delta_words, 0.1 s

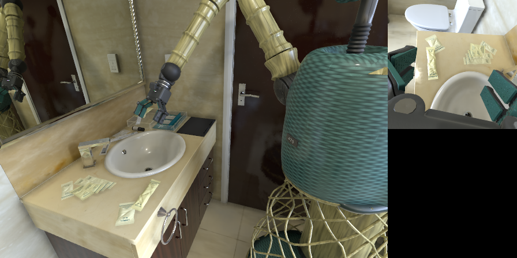R -210 344 800, -44 72 -54, -78 0 63, 112. Base. Camera 634, -2 45 89, 100 4 0

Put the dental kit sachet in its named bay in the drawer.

R left 1 down 1 away 1 tipaway 0 B500500500
